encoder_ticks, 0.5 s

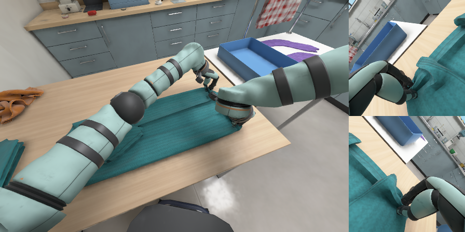R joints 133 48 -119 117 -125 99 -57, 504 -164 16, 0 0 -100, 47 -88 0, 2, tips 12 28 105, 17 42 104, 7 43 105. L joints 94 14 -39 42 91 -78 -4, 693 -62 16, 0 0 -100, -47 89 0, 2, tips 13 -28 105, 18 -43 105, 3 -42 105. Torso joints 116. Base. Head 9 36. Camera 235 15 406, 57 13 -81, 16 -99 -5
3559,2592,689,3383,625,3175,1395,2,12,28,105,17,42,104,7,43,105,3114,2205,1601,2523,3084,1165,1999,2,13,-28,105,18,-43,105,3,-42,105,116,0,0,2048,2155,2462

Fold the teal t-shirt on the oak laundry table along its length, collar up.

3625,2605,705,3397,669,3211,1349,0,17,60,89,16,26,95,4,33,100,3133,2241,1613,2585,3114,1095,2073,0,17,-60,89,16,-23,95,4,-30,99,116,0,0,2048,2155,2463
